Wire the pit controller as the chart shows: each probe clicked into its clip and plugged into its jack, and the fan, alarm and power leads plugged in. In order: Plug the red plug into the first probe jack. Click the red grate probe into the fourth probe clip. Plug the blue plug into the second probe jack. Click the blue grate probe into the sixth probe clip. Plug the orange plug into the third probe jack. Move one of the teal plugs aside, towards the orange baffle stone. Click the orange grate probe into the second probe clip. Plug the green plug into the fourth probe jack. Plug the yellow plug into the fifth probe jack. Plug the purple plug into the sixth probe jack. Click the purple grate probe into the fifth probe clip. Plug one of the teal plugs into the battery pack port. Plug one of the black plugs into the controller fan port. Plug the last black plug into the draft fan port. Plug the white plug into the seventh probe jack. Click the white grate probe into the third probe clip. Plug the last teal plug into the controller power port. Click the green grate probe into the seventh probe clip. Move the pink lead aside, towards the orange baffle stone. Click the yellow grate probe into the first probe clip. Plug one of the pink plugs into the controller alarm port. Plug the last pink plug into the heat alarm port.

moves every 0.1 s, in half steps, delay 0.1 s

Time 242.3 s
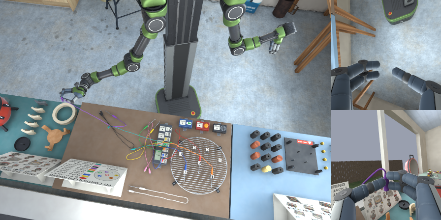C566 R337799402426469440437500577002t500491626i512509630m488511630e447791467 L706825516488596473511528595023t500521629i512480631m488481631e630795503

hold
hold
hold
hold
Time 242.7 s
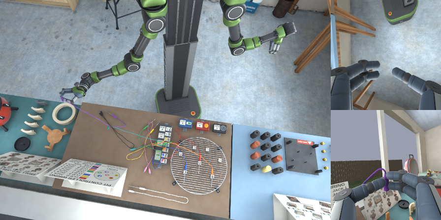C566 R337799402426470440437500578002t500491626i512509630m488511630e448791467 L706825516488596473511528595023t500521629i512480631m488481631e630795503

hold
hold
hold
hold
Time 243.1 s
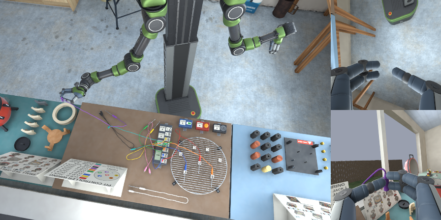C566 R337799402426470440437500578002t500491626i512509630m488511630e448791467 L706825516488596473511528595023t500521629i512480631m488481631e630795503

hold
hold
R522486493496496507500
R549472486492492515500
